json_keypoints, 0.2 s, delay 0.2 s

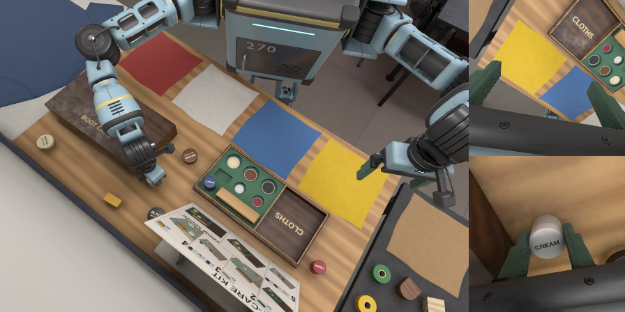R 511 -329 33, 0 0 -100, 53 85 -1, 40. L 530 274 381, 0 0 -100, 0 -100 0, 110. Base. Camera 813 -58 969, -42 -2 -91, -17 98 6
{"right": {"points": [511.9, -328.2, 152.7, 495.4, -354.3, 32.8, 527.4, -303.1, 32.5]}, "left": {"points": [530.5, 274.2, 501.4, 530.3, 209.0, 381.5, 530.2, 339.0, 381.3]}, "base": [0.0, 0.0, 0.000]}

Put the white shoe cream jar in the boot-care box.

{"right": {"points": [512.5, -326.6, 171.6, 497.1, -351.0, 51.8, 527.0, -303.2, 51.5]}, "left": {"points": [530.5, 274.0, 501.2, 530.3, 208.7, 381.3, 530.2, 338.7, 381.1]}, "base": [-0.2, 0.2, 0.000]}
